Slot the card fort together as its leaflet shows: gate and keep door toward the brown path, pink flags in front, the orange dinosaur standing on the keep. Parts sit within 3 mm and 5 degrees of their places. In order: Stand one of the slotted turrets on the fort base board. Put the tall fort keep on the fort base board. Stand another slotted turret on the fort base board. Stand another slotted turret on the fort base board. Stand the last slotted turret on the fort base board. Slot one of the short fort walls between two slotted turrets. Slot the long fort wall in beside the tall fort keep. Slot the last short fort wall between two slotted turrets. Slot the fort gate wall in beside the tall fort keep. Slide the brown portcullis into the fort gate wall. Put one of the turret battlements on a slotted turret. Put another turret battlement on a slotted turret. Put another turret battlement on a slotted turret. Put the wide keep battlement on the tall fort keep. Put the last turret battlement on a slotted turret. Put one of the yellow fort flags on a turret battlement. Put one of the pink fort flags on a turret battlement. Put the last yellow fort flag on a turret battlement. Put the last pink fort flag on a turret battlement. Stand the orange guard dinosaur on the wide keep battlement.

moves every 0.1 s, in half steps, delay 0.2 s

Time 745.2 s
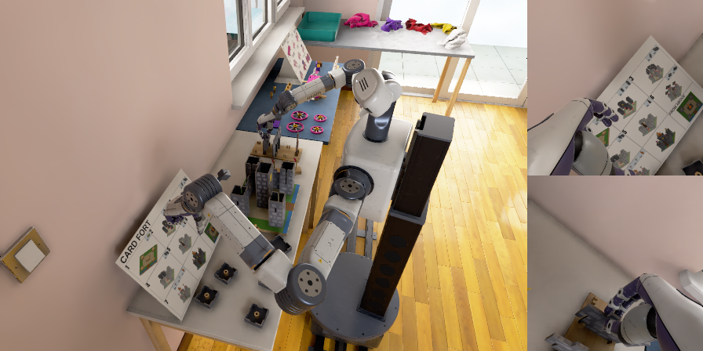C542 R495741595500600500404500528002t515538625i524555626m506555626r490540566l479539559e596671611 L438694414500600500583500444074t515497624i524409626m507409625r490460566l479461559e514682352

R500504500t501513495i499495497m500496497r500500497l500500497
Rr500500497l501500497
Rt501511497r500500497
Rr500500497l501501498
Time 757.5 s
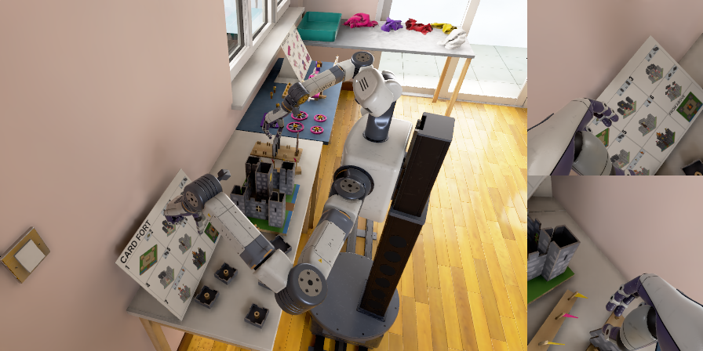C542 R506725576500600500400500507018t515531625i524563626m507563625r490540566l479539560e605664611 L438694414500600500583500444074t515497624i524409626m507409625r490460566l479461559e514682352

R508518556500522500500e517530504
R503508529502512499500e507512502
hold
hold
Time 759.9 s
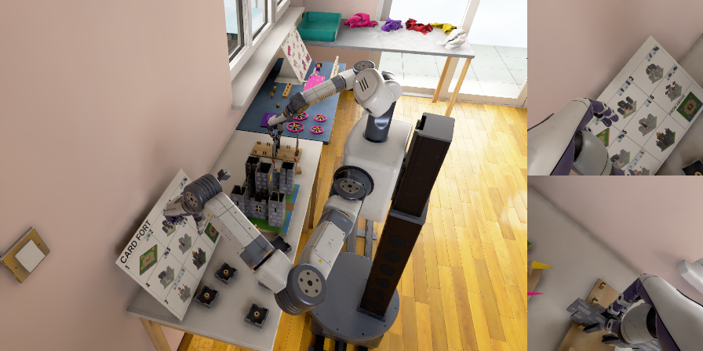C542 R508741591500600500404500528000t515538625i524552626m506553625r490540562l479539556e607673612 L438694414500600500583500444074t515497624i524409626m507409625r490460566l479461559e514682352

hold
R500498500i499496498r500501497l500500498
R500480500
R500456500e509484498
R500430500t501513495i499496498r499501499l500501499e509476495
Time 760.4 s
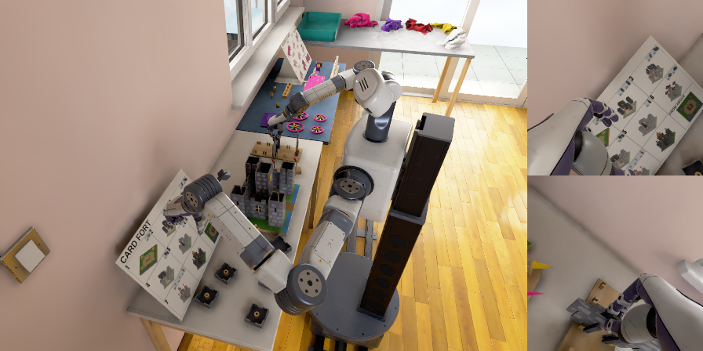C542 R508741591500600500404500528000t515538625i524552626m506553625r491540558l479540553e607672612 L438694414500600500583500444074t515497624i524409626m507409625r490460566l479461559e514682352

R502418499e515474495
R502412499e515476495
R499412498i499498499m500496498r500502499l500501499e509476495
R499414498e503474495
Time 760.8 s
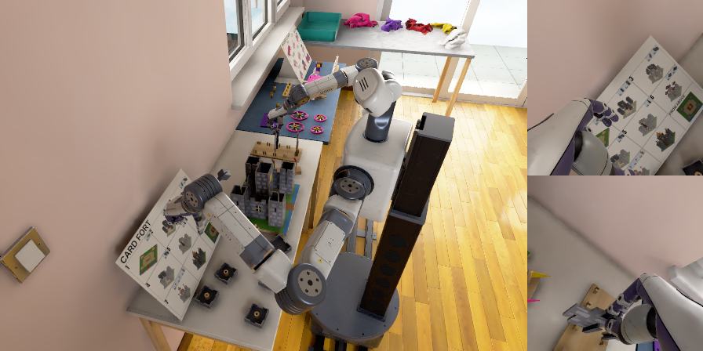C542 R508728591500600500404500528000t514538625i523550626m506554625r490541557l478541552e610668611 L438694414500600500583500444074t515497624i524409626m507409625r490460566l479461559e514682352

R499416493e500474494
R501418476e495472494
R501428455500500500500e488468492
R501446421e477462491
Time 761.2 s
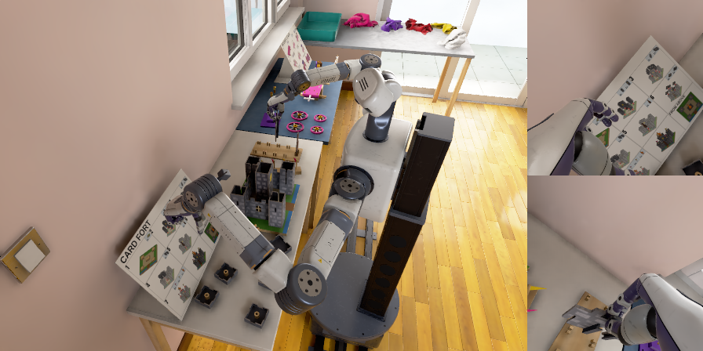C542 R508711590500600500404500528000t513538625i523550626m506554625r490543556l478542551e610663610 L438694414500600500583500444074t515497624i524409626m507409625r490460566l479461559e514682352

R503464395501500502500e466456487
R503476380e453452485
R503480377t504513496i500498499e443446480
R503482377498500501500e438442474
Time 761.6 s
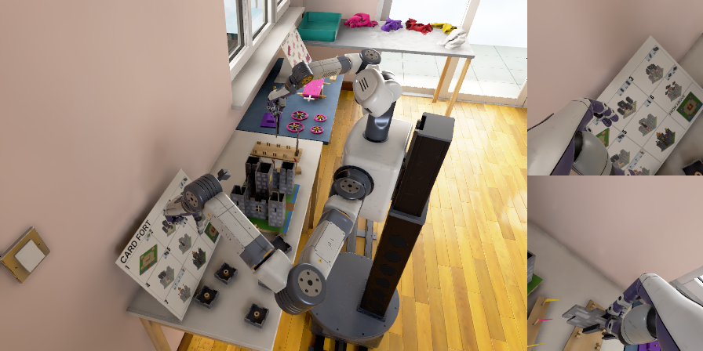C542 R508701574499600501404499528000t513538625i523550626m506554625r490543556l478542551e604655608 L438694414500600500583500444074t515497624i524409626m507409625r490460566l479461559e514682352

R503482377e433440465
R502482375500498503500e428436456
R502482375e423434447
R503482377e424434439
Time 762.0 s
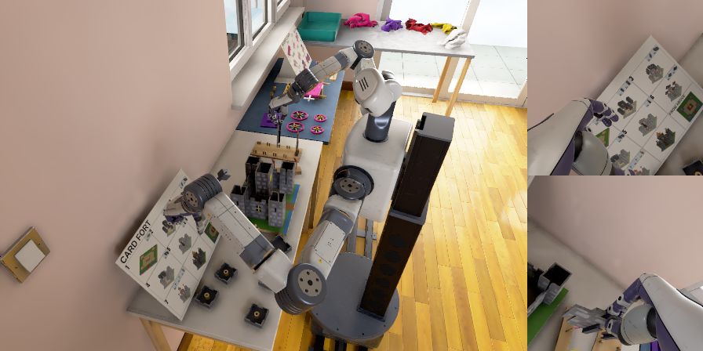C542 R509697550498600501404498528000t514538625i524550626m506554625r490543556l478542551e591643601 L438694414500600500583500444074t515497624i524409626m507409625r490460566l479461559e514682352

R504482375498500501500e423434429
R504482375e426438419
R503482377e432442411
R503484377500498503500
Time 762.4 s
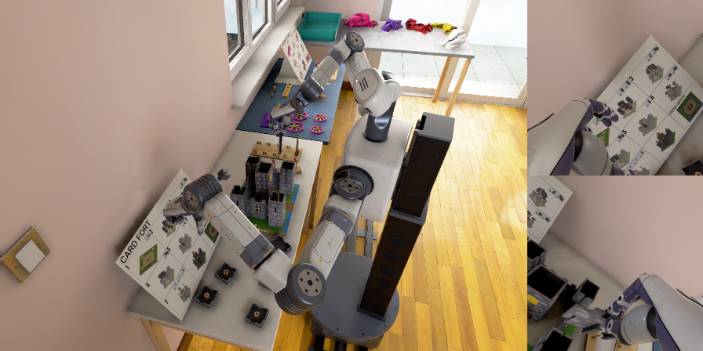C542 R510694526497600501404497527000t514538625i524550626m506554625r490543556l478542551e576630587 L438694414500600500583500444074t515497624i524409626m507409625r490460566l479461559e514682352

R503490380
R503514395
R501540418
R501554452e456496443
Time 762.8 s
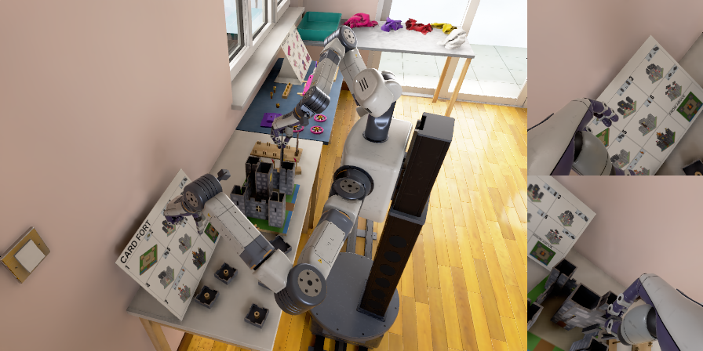C542 R510692502496600501404495526000t514538625i524550626m506554625r490543556l478542551e564621568 L438694414500600500583500444074t515497624i524409626m507409625r490460566l479461559e514682352

R500550479
R500530497i500499499m499495498
hold
hold
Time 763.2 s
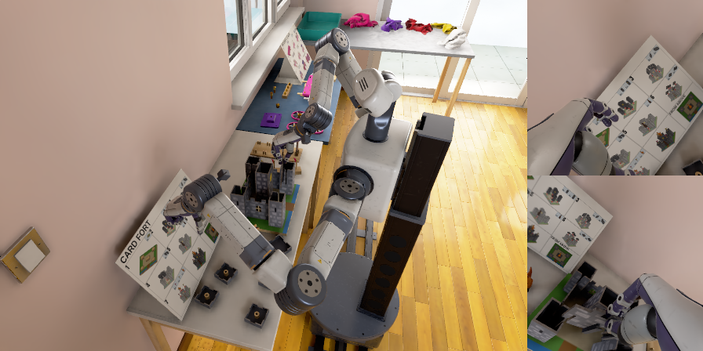C542 R511701493496600501404496527000t514538625i524550626m506554625r490543556l478542551e557621560 L438694414500600500583500444074t515497624i524409626m507409625r490460566l479461559e514682352

R500500500
hold
R500500500500502500500
R500502500502506499500
R498504501502508499500
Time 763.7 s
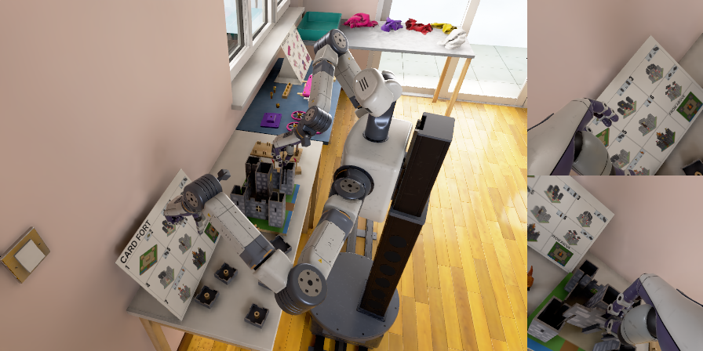C542 R511702493496600501404496526000t514538625i524551626m506554625r490543556l478542551e557621560 L438694414500600500583500444074t515497624i524409626m507409625r490460566l479461559e514682352

R497504500500510497500
R497502500500510497500
R499502498502510496500
R500504500503510497500
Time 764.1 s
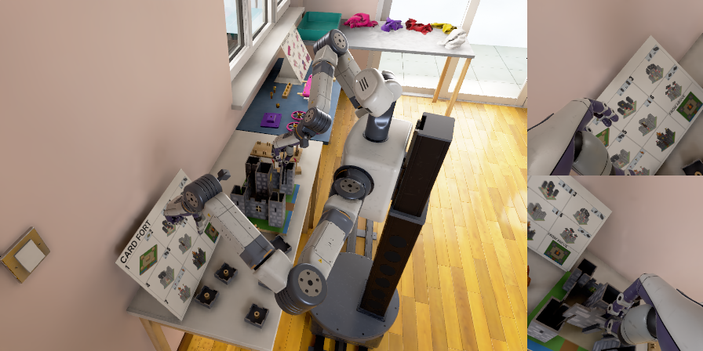C542 R510702493497600501405497532000t514538625i524551626m506554625r490543556l478542551e556621558 L438694414500600500583500444074t515497624i524409626m507409625r490460566l479461559e514682352

R498504501503510497500
R498504501502510499500
R497502500500508497500
R499506498500506497500
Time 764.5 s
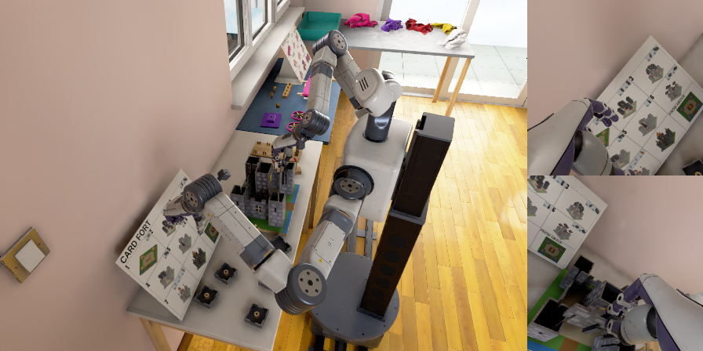C542 R510703493499600503408498538000t514538625i524551626m506554625r490543556l478542551e555621555 L438694414500600500583500444074t515497624i524409626m507409625r490460566l479461559e514682352

R499508498502504499500
R500512500
R500512500
R500512500
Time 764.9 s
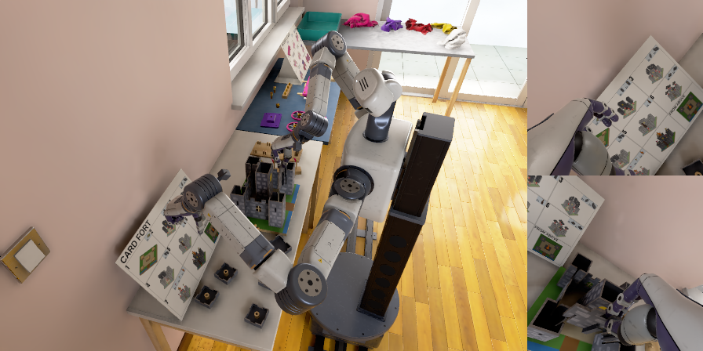C542 R510704493500600504409499542000t514538625i524551626m506554625r490543556l478542551e553621554 L438694414500600500583500444074t515497624i524409626m507409625r490460566l479461559e514682352

hold
hold
hold
R500514500
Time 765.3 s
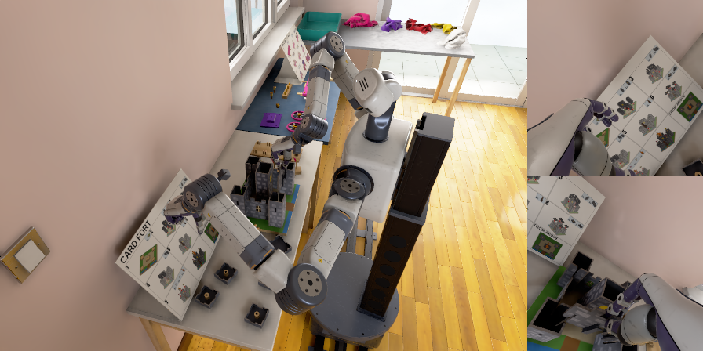C542 R510706493500600504409499542000t514538625i524551626m506554625r490543556l478542551e553621553 L438694414500600500583500444074t515497624i524409626m507409625r490460566l479461559e514682352

R500530500
R500544500
R500546500
R500542500e483510486
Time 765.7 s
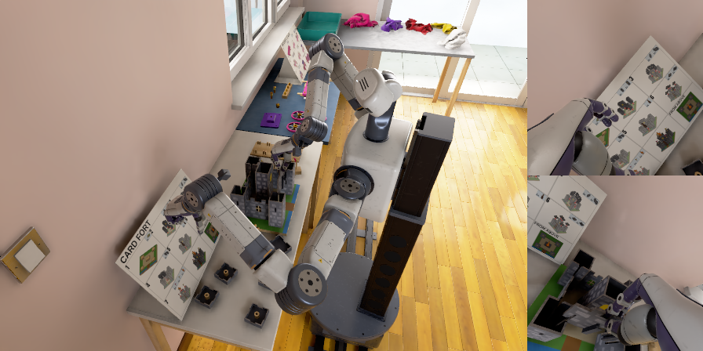C542 R510711493500600504409499542000t514538625i524551626m506554625r490543556l478542551e550623552 L438694414500600500583500444074t515497624i524409626m507409625r490460566l479461559e514682352

R501536502
hold
R502510499
hold
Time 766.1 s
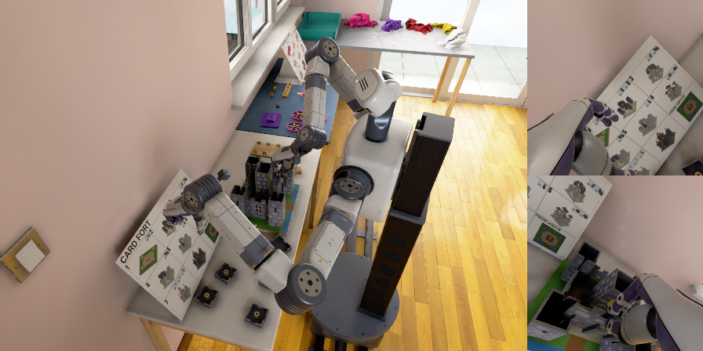C542 R510718493500600504409499542000t514538625i524551626m506554625r490543556l478542551e547625550 L438694414500600500583500444074t515497624i524409626m507409625r490460566l479461559e514682352

R500500500
hold
R500504500
R500512500
R500522500e486516502
